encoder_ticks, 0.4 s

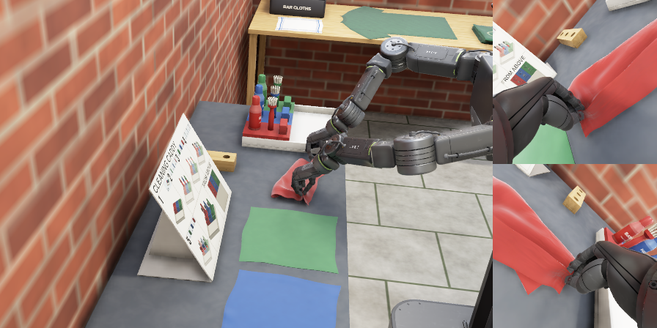R joints 89 33 -118 95 42 -58 97, 585 -142 35, 1 0 -100, 98 -17 1, 0, tips 14 31 104, 20 45 105, 5 41 105, -8 36 47, -18 36 43. L joints 84 27 -111 84 47 -46 71, 616 81 35, 1 0 -100, -98 18 -1, 0, tips 13 -32 103, 20 -42 105, 4 -39 104, -8 -36 47, -18 -35 43. Torso joints 761. Base. Camera 637 1603 996, 9 -86 -50, -99 -13 4
3057,2418,709,3129,2527,1384,3147,0,14,31,104,20,45,105,5,41,105,-8,36,47,-18,36,43,3004,2350,788,2998,2588,1522,2860,0,13,-32,103,20,-42,105,4,-39,104,-8,-36,47,-18,-35,43,761,0,0,2048

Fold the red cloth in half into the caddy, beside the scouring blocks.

3060,2421,710,3133,2531,1381,3144,0,16,59,90,16,30,98,3,27,97,-9,36,47,-18,36,43,3007,2351,789,3001,2592,1519,2857,0,16,-56,91,15,-27,98,4,-28,97,-9,-36,47,-18,-34,43,761,0,0,2048
